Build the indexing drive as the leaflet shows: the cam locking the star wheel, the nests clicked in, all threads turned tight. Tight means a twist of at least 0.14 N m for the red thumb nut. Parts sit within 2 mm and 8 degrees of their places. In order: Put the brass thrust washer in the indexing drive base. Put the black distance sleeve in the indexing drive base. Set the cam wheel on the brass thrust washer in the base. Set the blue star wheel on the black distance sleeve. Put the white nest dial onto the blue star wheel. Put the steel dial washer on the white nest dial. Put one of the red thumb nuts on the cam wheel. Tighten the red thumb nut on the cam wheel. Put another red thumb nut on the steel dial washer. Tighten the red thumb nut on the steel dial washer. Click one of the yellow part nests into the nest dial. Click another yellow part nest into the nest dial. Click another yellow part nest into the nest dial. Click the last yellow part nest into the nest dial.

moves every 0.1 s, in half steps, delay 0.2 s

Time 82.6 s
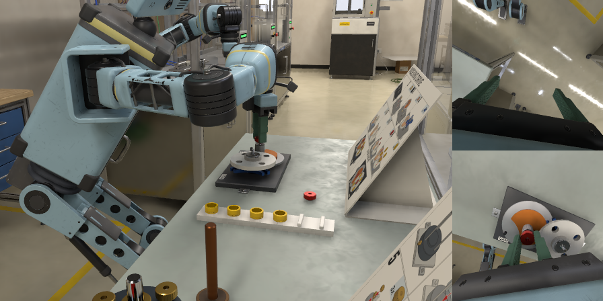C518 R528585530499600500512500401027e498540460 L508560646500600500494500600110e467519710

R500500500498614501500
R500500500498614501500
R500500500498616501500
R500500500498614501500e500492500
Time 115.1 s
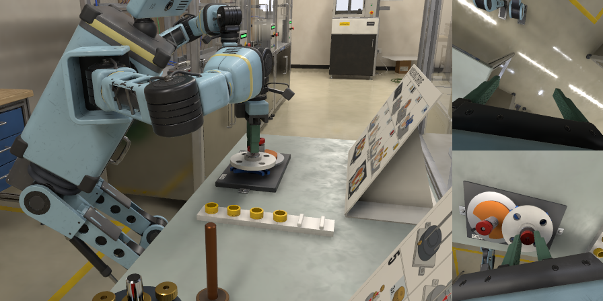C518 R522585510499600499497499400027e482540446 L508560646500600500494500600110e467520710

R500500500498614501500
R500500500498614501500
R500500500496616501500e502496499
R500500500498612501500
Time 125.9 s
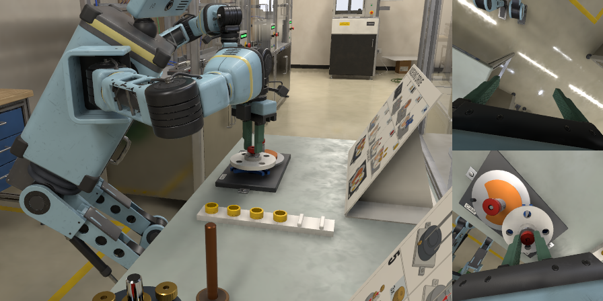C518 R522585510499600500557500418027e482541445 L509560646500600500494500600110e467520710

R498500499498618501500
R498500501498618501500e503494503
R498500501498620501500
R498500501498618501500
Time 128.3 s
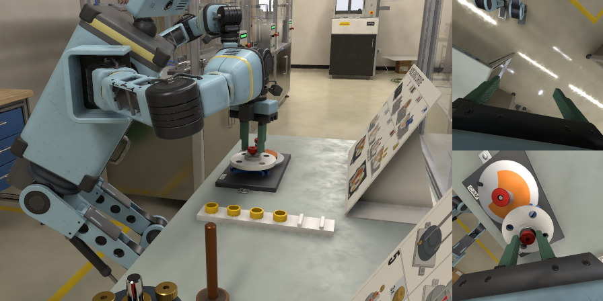C518 R522585510499600499589501455035e482541446 L508560646500600500494500600110e467520710

R500500500502382499500e501498502
R500500500502382499500
R500500500500382500500
R499500498500382500500
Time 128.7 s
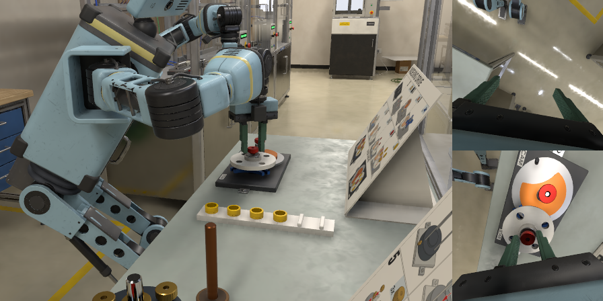C518 R522585510499600500586501551035e482541446 L508560646500600500494500600110e467520710

R500500500501382502500e499496498
R500500500501380502500
R500500500502380499500
R500500500502386499500
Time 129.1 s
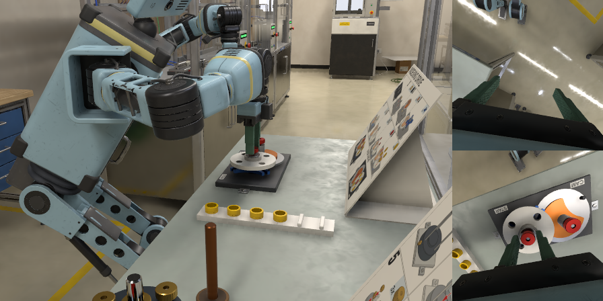C518 R522585510498600499513501599035e482541446 L508560646500600500494500600110e467520710

R500500500500396500500
R500500500501416502500
R500500500500450500500
Re500496500
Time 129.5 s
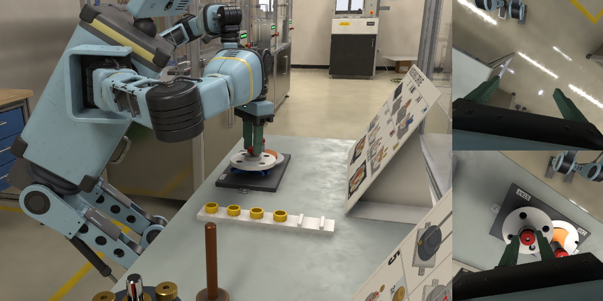C518 R522585510499600499446500584035e482543446 L508560646500600500494500600110e467520710

R500500500500498500500
hold
hold
R500500500500536500481
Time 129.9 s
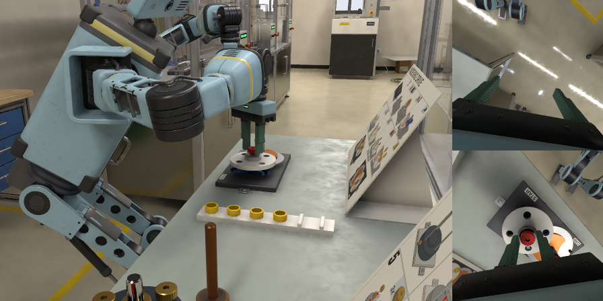C518 R522585510499600499435500576035e482542446 L508560646500600500494500600110e467520710

R500502500500572500500
R500502500500598500500e498494499
R500502500498612501500
R500500500498616501500
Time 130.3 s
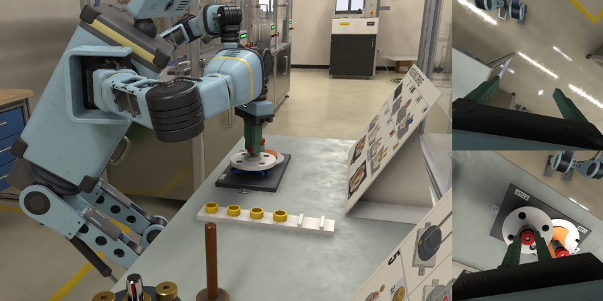C518 R522585510499600500476500597027e482542446 L508560646500600500494500600110e467520710

R500500500498618501500
R500500500498620499500e500492500
R500500500498618499500
R499500498498618501500
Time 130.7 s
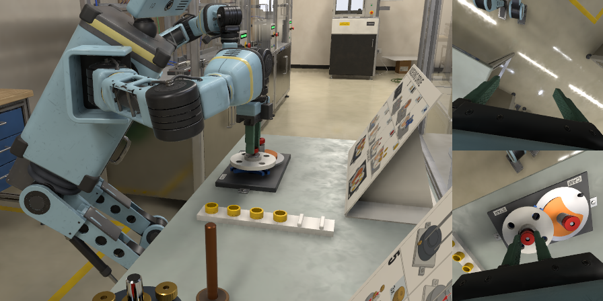C518 R522585510498600500560501580026e482541446 L508560646500600500494500600110e467520710

R499500498498618501500
R499500498498620501500
R499500498498618501500e500494500
R499500498498618501500
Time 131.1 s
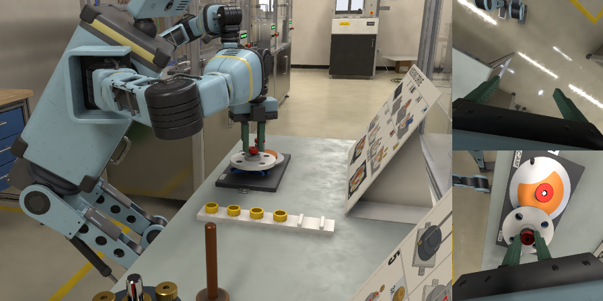C518 R522585510499600500600501504026e481542445 L508560647500600500494500600110e467520710

R499500498497618503500
R499500498499618502500
R499500498498618501500e500494500
R498500499498618501500
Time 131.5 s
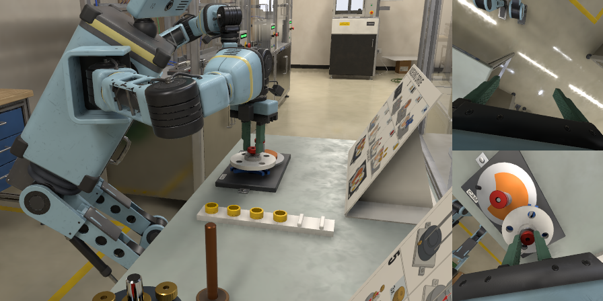C518 R522585510499600499574501432026e482541446 L508560647500600500494500600110e467520710

R498500499498618501500
R498500499498620501500e500496500
R498500501498618501500
R498500501498618501500
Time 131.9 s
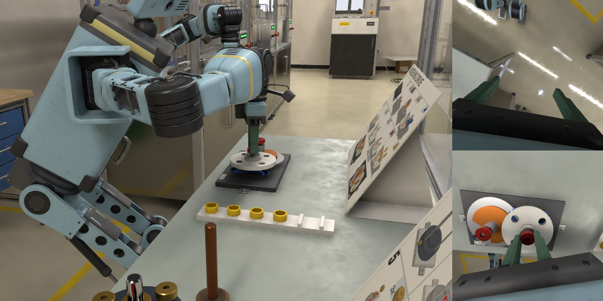C518 R522585510499600500483500402026e481540445 L509560646500600500494500600110e467520710

R498500501498620501500e500494500
R498500501498620501500
R498500501498616501500
R498500501499604502500
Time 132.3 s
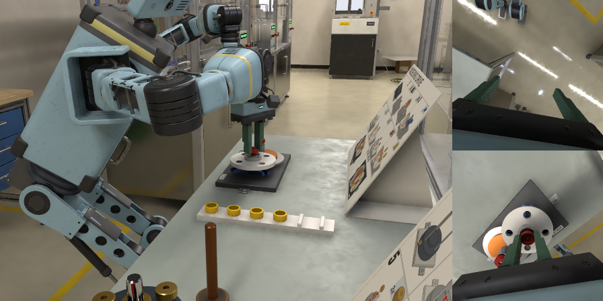C518 R522585510499600500413499451026e481539445 L509560646500600500494500600110e467520710

R498500501499580502510
R498500501499516502509e502496501
R500500500501452502500
R502500499500410500500
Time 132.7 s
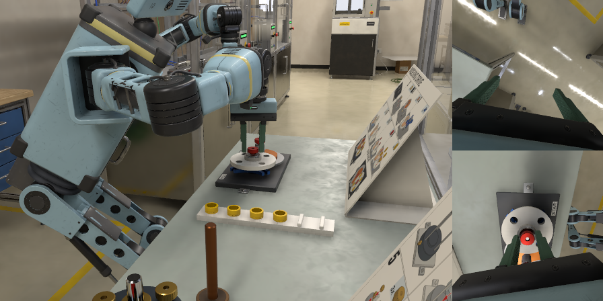C518 R521585510499600499400499500036e481539445 L508560646500600500494500600110e467520710

R502500499500392500500e499500498
R500500500502386501500
R500500500502386501500
R500502500500386500500e499502498
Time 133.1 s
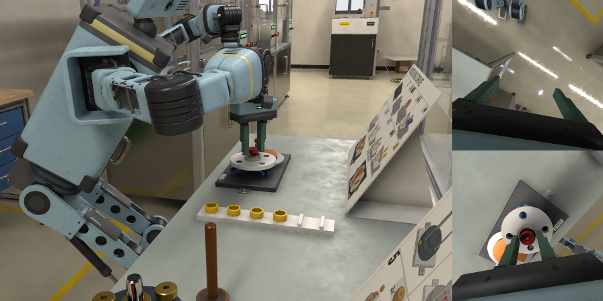C518 R522585510498600499427498431035e481540445 L508560646500600500494500600110e467520710

R500500500502386499500
R500500500502386499500
R500500500502386499500e501498502
R500500500500386500500
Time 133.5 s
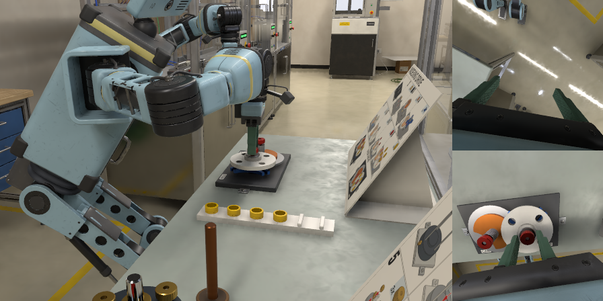C518 R522585510498600500494499400035e482540446 L508560646500600500494500600110e467520710

R500500500500386500500
R500500500502386501500
R500500500502384501500
R500500500502386499500e501496502
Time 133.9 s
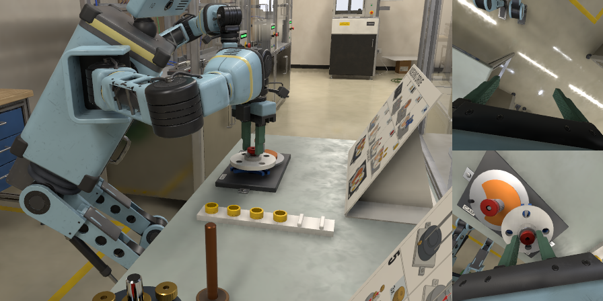C518 R522585510498600499579501439035e482541446 L508560646500600500494500600110e467520710

R500500500502386499500
R500500500500386500500
R500500500500386500500
R500500500501384502500e499498498
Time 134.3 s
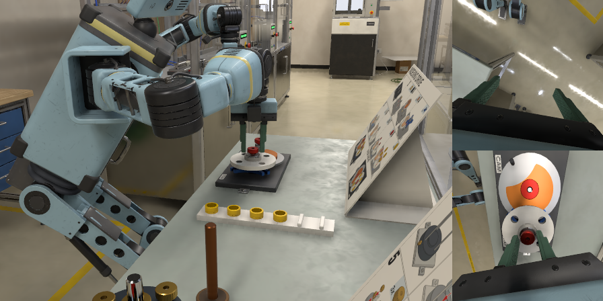C518 R522585510499600499598501520035e482541446 L508560646500600500494500600110e467520710

R500500500502384501500
R500500500502384499500
R500500500500388500500
R500500500500386500500
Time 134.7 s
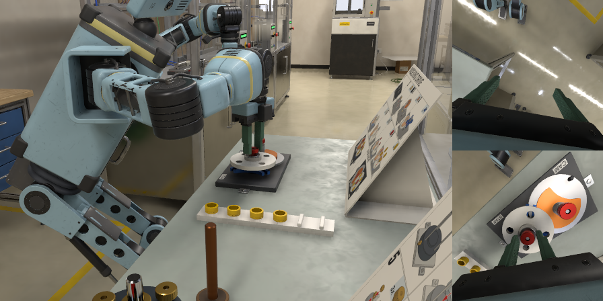C518 R522586510499600500548501588035e482542446 L508560646500600500494500600110e467520710

R500500500501388502500e499500498
R500500500502398501500
R500500500502424499481
R500502500500486500500
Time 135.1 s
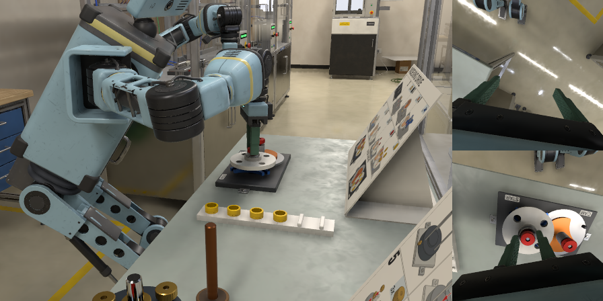C518 R522585510498600499469500595035e482542446 L508560646500600500494500600110e467520710

R500500500498552501500e499496498
R500500500498592501500
R500500500498608499500
R502500499498616499500e500494500
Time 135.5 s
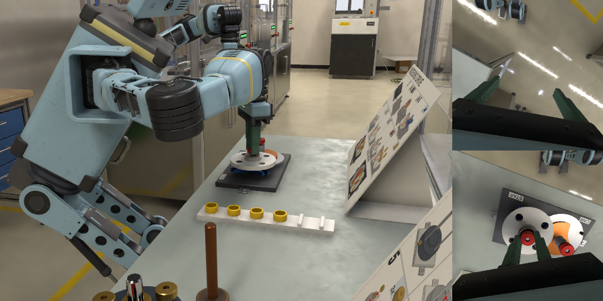C518 R522586510498600500492500600026e482542446 L508560646500600500494500600110e467520710

R502500499498616501500
R502500499498616501500
R501500498498618501500
R501500498496618501500e502494501
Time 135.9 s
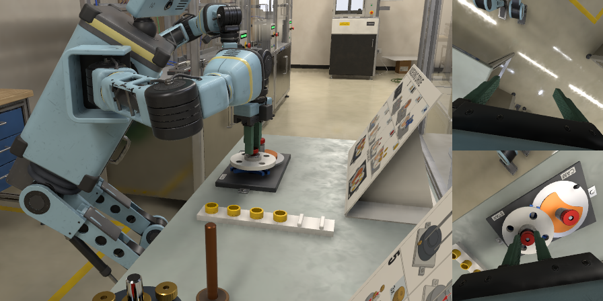C518 R522586510498600500571501571026e482542445 L508560646500600500494500600110e467520710

R499500498496616501500
R499500498496618501500
R499500498498618501500
R499500498498618501500e500496500
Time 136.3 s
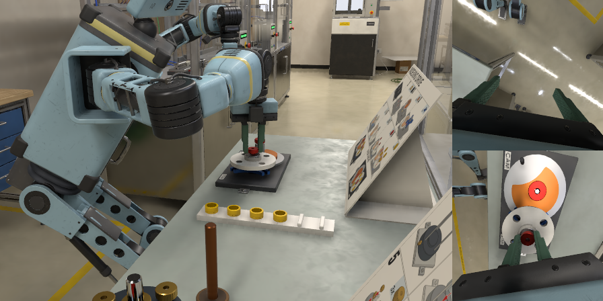C518 R522586510499600500600501490026e482541445 L508560647500600500494500600110e467520710

R499500498498616501500
R499500498498616501500
R499500498496616501500e502494501
R498500499496616501500
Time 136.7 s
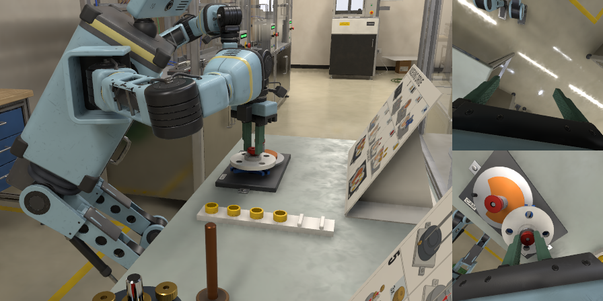C518 R522586510499600500564501423026e481541445 L508560646500600500494500600110e467520710

R498500499498618501500
R498500499498618501500e501492502
R498500499498614501500
R498500501498604501500
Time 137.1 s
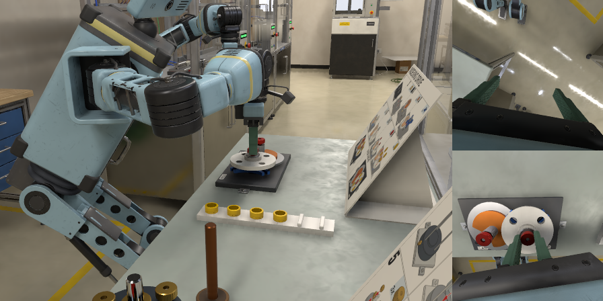C518 R522586510499600500472499404026e481540445 L509560646500600500494500600110e467520710

R500500500498586501500
R502500499498552501500
R499500498500520500500
hold
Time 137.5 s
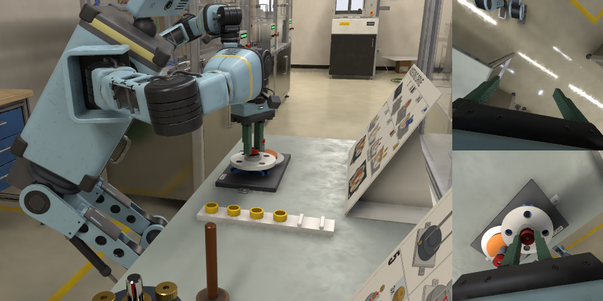C518 R522586510499600499423498436026e482540446 L508560646500600500494500600110e467520710

hold
R500500500500502500512
hold
hold
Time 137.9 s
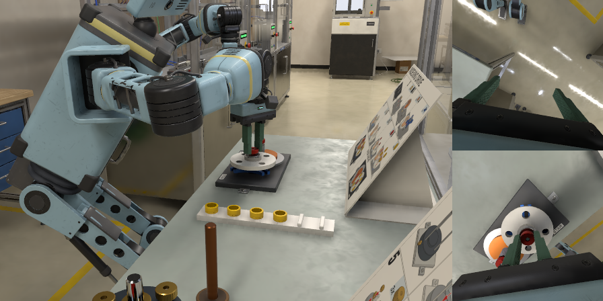C518 R522586510499600500422499437026e481540445 L508560646500600500494500600110e467520710

hold
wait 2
R499480498500498500500
R498462494500492500503
R495460483500474500500
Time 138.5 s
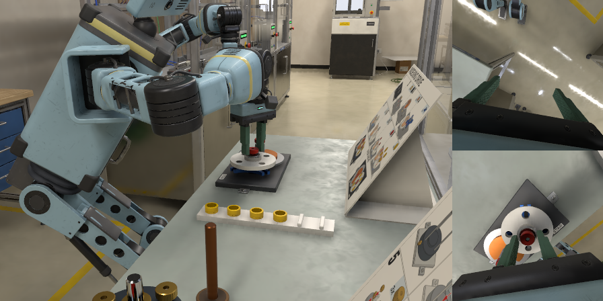C518 R522586510499600499421499438038e481540445 L508560646500600500494500600110e467520710

R492468467500450500500
R489484451500428500500
R486496441500414500500
R486500439500408500500e448500472
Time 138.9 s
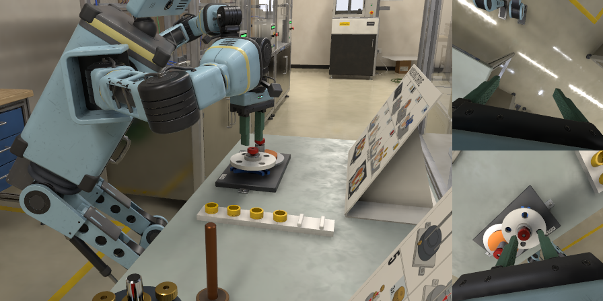C518 R521577505499600499441499419041e476538442 L508560647500600500494500600110e467520710

R488500439500406500500e446496473
R487500437500404500500
R485500438500404500500
R485500438500406500500
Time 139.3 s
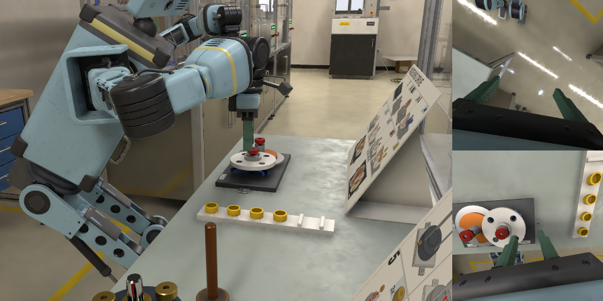C518 R518577493499600499498499400041e467538438 L508560646500600500494500600110e467520710

R488500439500408500500
R488500441500410500500
R488498441500410500500
R486500439500408500500
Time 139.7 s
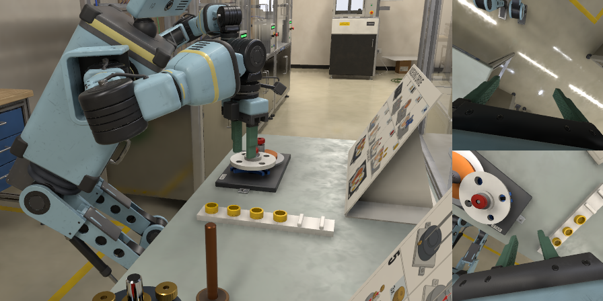C518 R515577479499600500563500422041e456539433 L508560646500600500494500600110e467520710

R486502439500408500500
R488504441499410498500
R488512441499410498500
R488522445500416500500
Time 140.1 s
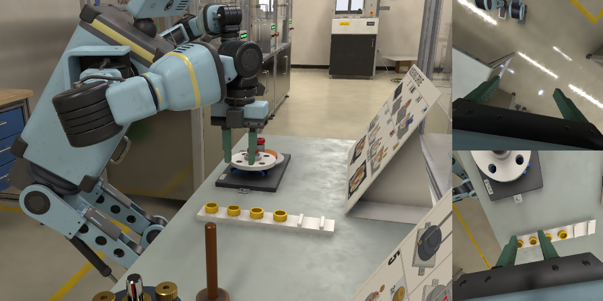C518 R511578465500600500599500487041e443540431 L508560646500600500494500600110e467520710

R490532459500436500500
R494540473498458501500
R497548484498476501500e487508498
R500548492500488500500
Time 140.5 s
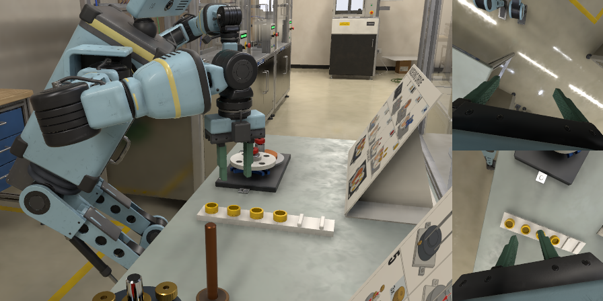C518 R509583454500600500591500541041e436540430 L508560646500600500494500600110e467520710

R501534498
R500520500499498498500
hold
R500502500500500500500
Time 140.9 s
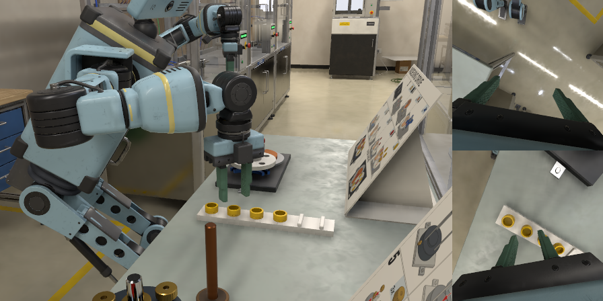C518 R509592452500600500588500548041e435541430 L508560646500600500494500600110e467520710

hold
hold
hold
R498510501
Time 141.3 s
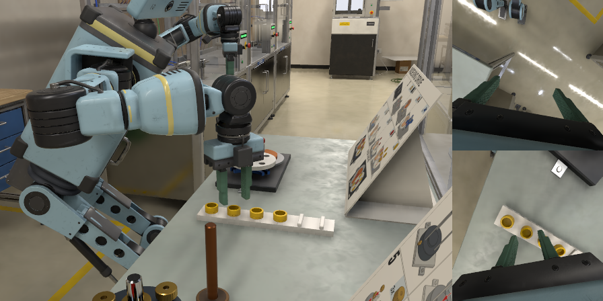C518 R509593452500600500587500549041e435541430 L508560646500600500494500600110e467520710

R498520499
R498522499
R498520501
R498518501
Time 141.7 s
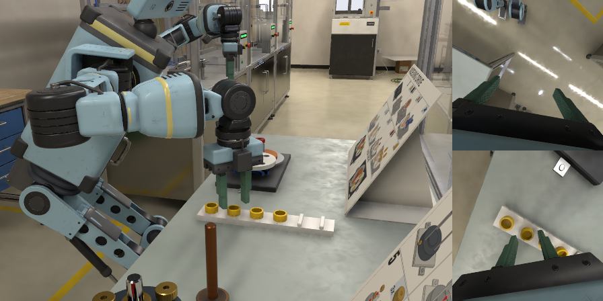C518 R508596452500600500587500549041e434541430 L508560646500600500494500600110e467520710

R499514498
hold
R500502500
R500500500500500500475
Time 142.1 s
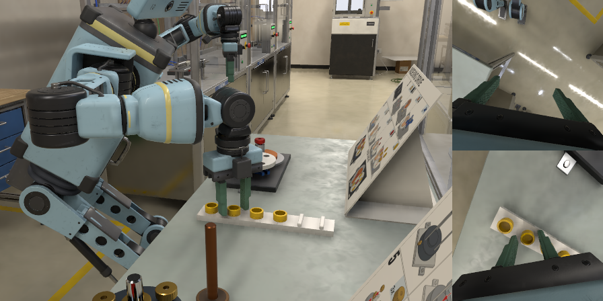C518 R508599452500600500587500549041e434541430 L508560646500600500494500600110e467520710

hold
hold
hold
hold
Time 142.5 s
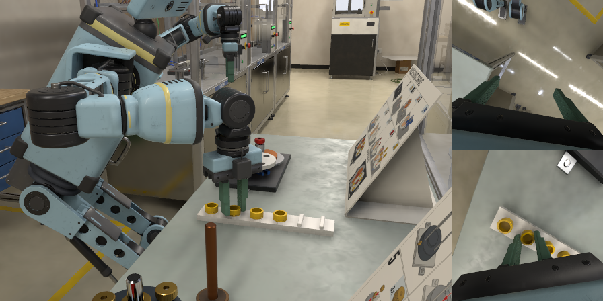C518 R508599452500600500587500549026e434541430 L508560646500600500494500600110e467520710

hold
R500482500
R501458502
R501432504500498500500
R503414510500494500500
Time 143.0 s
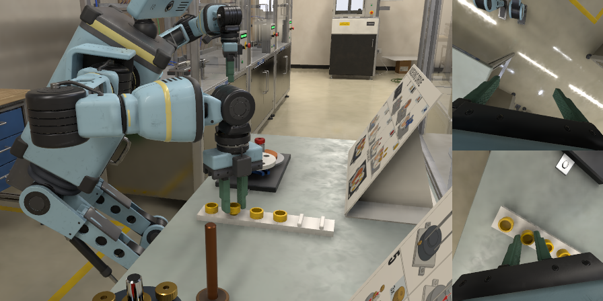C518 R508596452500600500587500549026e434540430 L508560646500600500494500600110e467520710

R512418534500482500500
R520436561500466500500
R529464583501454502500
R534486592501448502500e583496511
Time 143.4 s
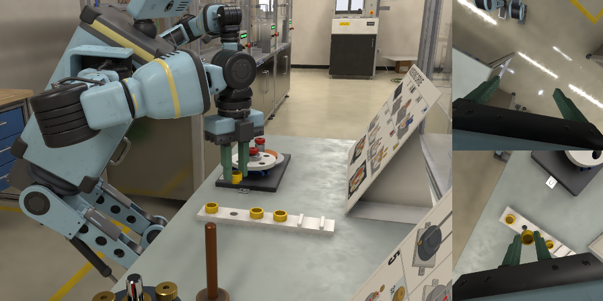C518 R510579458501600500582499557026e437540431 L508560646500600500494500600110e467520710

R535498596500446500500e582492517 Le498496501
R534502598500446500500e584492523
R534500598500446500500e585494526
R536500598502446499500
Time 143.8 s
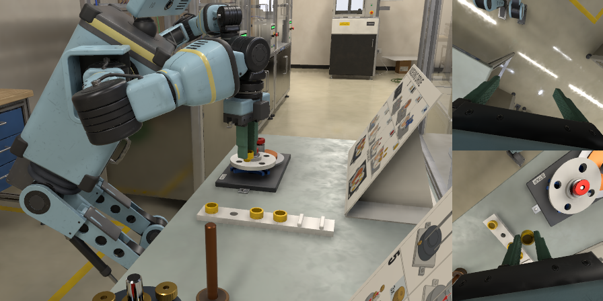C518 R518576480499600500550500587026e459539434 L508560646500600500494500600110e467520710

R535500596502446499500
R533500596502446499500
R533500595500448500500
R530502585500452500500
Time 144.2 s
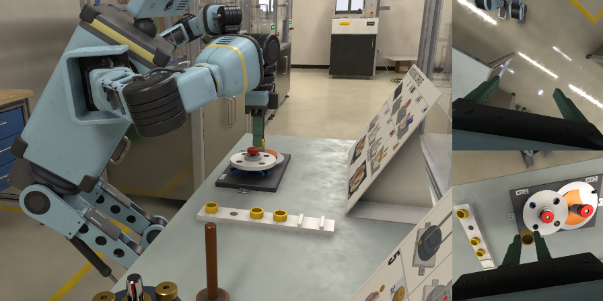C518 R526576502499600500511500599026e478538443 L508560646500600500494500600110e467520710

R520512559502468499500
R511520530502484499500
R503516510
R501506502500498500500
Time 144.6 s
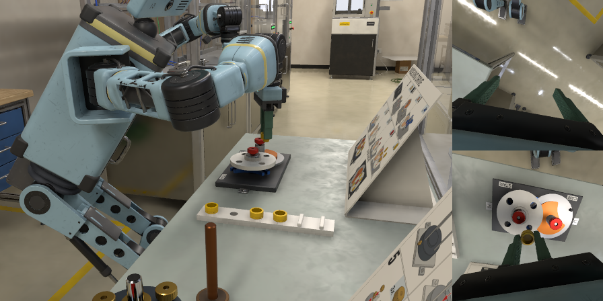C518 R531578515499600500485499599026e489539452 L509560647500600500494500600110e467520710

hold
hold
hold
hold
hold
